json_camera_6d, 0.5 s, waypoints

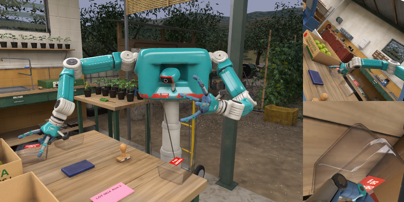R -501 212 964, -50 87 -2, -78 -46 -43, 61, tips 0 22 84, 82 0 119, 0 96 108, -82 0 119. L 138 -9 832, -95 -22 -22, 25 -96 -15, 126, tips 0 88 113, 88 0 113, 0 -88 113, -88 0 114. Camera 451, 0 -98 -21
{"right": {"position": [-0.501, 0.212, 0.964], "rotation": [0.384, 0.198, -0.902, -0.778, -0.457, -0.431], "gripper": 0.061, "thumb": [0.000, 0.022, 0.084], "index": [0.082, 0.000, 0.119], "middle": [0.000, 0.096, 0.108], "ring": [-0.082, 0.000, 0.119]}, "left": {"position": [0.138, -0.009, 0.832], "rotation": [0.181, 0.199, -0.963, 0.252, -0.956, -0.150], "gripper": 0.126, "thumb": [0.000, 0.088, 0.113], "index": [0.088, 0.000, 0.113], "middle": [0.000, -0.088, 0.113], "ring": [-0.088, 0.000, 0.114]}}

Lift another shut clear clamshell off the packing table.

{"right": {"position": [-0.502, 0.213, 0.965], "rotation": [0.383, 0.199, -0.902, -0.778, -0.458, -0.431], "gripper": 0.063, "thumb": [0.000, 0.021, 0.077], "index": [0.050, 0.000, 0.128], "middle": [0.000, 0.097, 0.107], "ring": [-0.051, 0.000, 0.128]}, "left": {"position": [0.138, -0.009, 0.832], "rotation": [0.181, 0.199, -0.963, 0.252, -0.956, -0.150], "gripper": 0.126, "thumb": [0.000, 0.088, 0.113], "index": [0.088, 0.000, 0.113], "middle": [0.000, -0.088, 0.113], "ring": [-0.088, 0.000, 0.113]}}
